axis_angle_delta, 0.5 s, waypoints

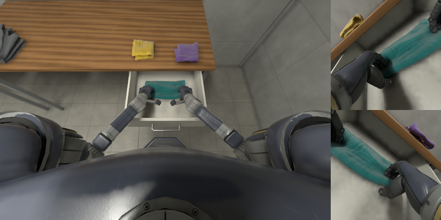R 472 -106 659, 21 9 -97, 97 7 21, 45, tips 15 17 124, 21 77 125, 4 77 125, -12 77 122, -27 79 109. L 474 101 659, 20 -9 -98, -98 7 -21, 44, tips 15 -18 124, 21 -76 125, 4 -77 125, -12 -77 121, -28 -79 109. Base. Head 0 69. Camera 86 0 1378, 36 0 -93, 0 -100 0

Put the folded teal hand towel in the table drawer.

right position: 0.1 0.0 -0.2; rotation: -0.07 1.00 0.05 0.5; gripper: 3.0; thumb: 0.0 0.8 0.0; index: 0.0 -0.7 0.0; middle: 0.0 -0.7 0.0; ring: 0.0 -0.9 0.0; little: 0.0 -0.8 0.0
left position: 0.2 0.1 -0.3; rotation: 0.86 -0.18 0.47 0.2; gripper: 2.9; thumb: 0.0 -0.6 0.0; index: 0.0 1.0 0.0; middle: 0.0 1.0 0.0; ring: 0.0 0.8 0.0; little: 0.0 1.1 0.0
base: 0.0 0.0 0.0
head: 0.5 -1.0
